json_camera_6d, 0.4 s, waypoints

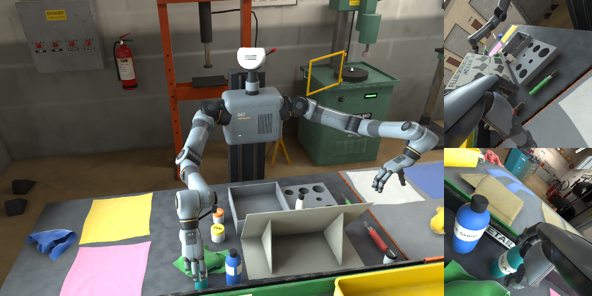R -76 390 1054, 4 87 50, 13 49 -86, 61, tips 17 8 124, 27 85 124, 6 86 125, -13 40 66. L 683 149 1311, 6 93 37, 99 -10 8, 96, tips 17 13 122, 29 -106 123, 6 -107 125, -18 -107 121. Base. Camera 1782, -4 -87 -50
{"right": {"position": [-0.076, 0.390, 1.054], "rotation": [0.991, -0.098, 0.091, 0.128, 0.492, -0.861], "gripper": 0.061, "thumb": [0.017, 0.008, 0.124], "index": [0.027, 0.085, 0.124], "middle": [0.006, 0.086, 0.125], "ring": [-0.013, 0.040, 0.066]}, "left": {"position": [0.683, 0.149, 1.311], "rotation": [-0.113, -0.364, 0.925, 0.992, -0.100, 0.082], "gripper": 0.096, "thumb": [0.017, 0.013, 0.122], "index": [0.029, -0.106, 0.123], "middle": [0.006, -0.107, 0.125], "ring": [-0.018, -0.107, 0.121]}, "base": [0.000, 0.000, 0.000]}

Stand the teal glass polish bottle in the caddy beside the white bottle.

{"right": {"position": [-0.076, 0.391, 1.054], "rotation": [0.991, -0.098, 0.092, 0.128, 0.492, -0.861], "gripper": 0.049, "thumb": [0.017, 0.014, 0.124], "index": [0.027, 0.078, 0.124], "middle": [0.006, 0.078, 0.125], "ring": [-0.013, 0.039, 0.067]}, "left": {"position": [0.683, 0.149, 1.311], "rotation": [-0.113, -0.364, 0.924, 0.992, -0.100, 0.082], "gripper": 0.096, "thumb": [0.017, 0.013, 0.122], "index": [0.029, -0.106, 0.123], "middle": [0.006, -0.107, 0.125], "ring": [-0.018, -0.107, 0.121]}, "base": [0.000, 0.000, 0.000]}
